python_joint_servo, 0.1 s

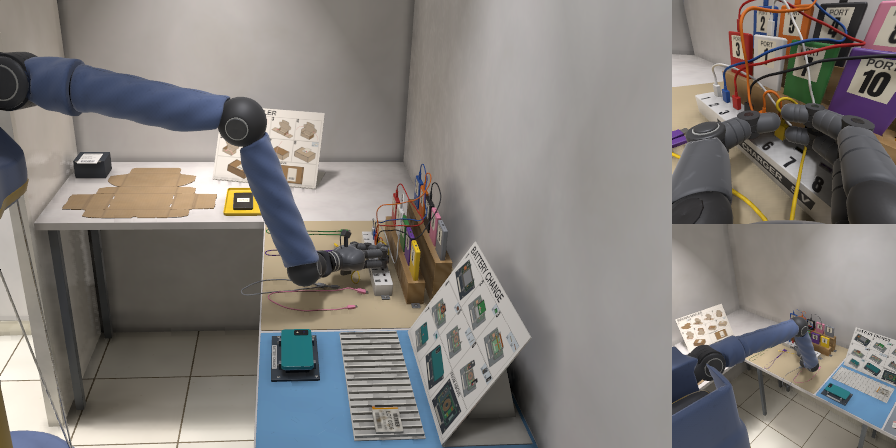R joints -9 87 -79 71 66 -38 -159, 357 -1147 66, 72 -68 -12, -68 -73 9, 3, tips 0 -16 161, 15 6 158, -15 13 160. Torso joints 848. Base. Camera -1539 -1182 1012, 91 8 -42, 10 -99 3
arm.servo_j([-0.151, 1.518, -1.385, 1.233, 1.152, -0.659, -2.777])
arm.gripper.move(0.003)
arm.move_thumb(0.000, -0.016, 0.161)
arm.move_index(0.015, 0.006, 0.158)
arm.move_middle(-0.015, 0.013, 0.160)
torso.move(0.848)
base.move(0.000, 0.000, 0.000)

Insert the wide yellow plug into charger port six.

arm.servo_j([-0.152, 1.518, -1.385, 1.234, 1.153, -0.659, -2.778])
arm.gripper.move(0.021)
arm.move_thumb(0.000, -0.023, 0.159)
arm.move_index(0.015, 0.021, 0.160)
arm.move_middle(-0.015, 0.021, 0.160)
